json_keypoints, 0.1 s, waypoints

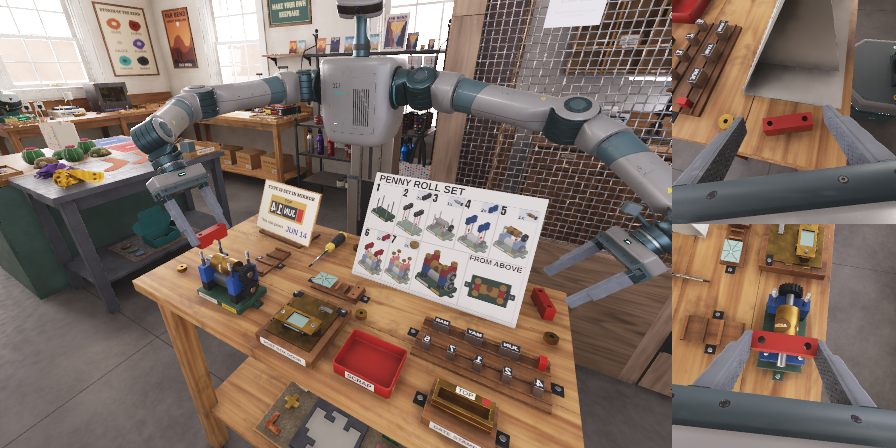R 764 -53 172, 0 50 -86, 100 0 0, 80. L 421 717 80, 22 -65 -72, -94 -33 1, 104. Base. Camera 1173 557 538, -76 -46 -46, -51 86 -1
{"right": {"points": [764.9, -113.5, 275.8, 714.6, -53.4, 172.2, 814.2, -53.0, 171.9]}, "left": {"points": [394.5, 795.5, 166.4, 363.1, 696.7, 79.9, 479.8, 737.5, 79.3]}, "base": [0.0, 0.0, 0.000]}

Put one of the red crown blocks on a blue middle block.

{"right": {"points": [765.6, -114.4, 276.5, 720.7, -54.3, 172.6, 810.2, -54.1, 172.6]}, "left": {"points": [395.2, 794.1, 167.0, 363.0, 696.7, 79.3, 479.9, 736.8, 79.0]}, "base": [0.1, 0.1, 0.001]}
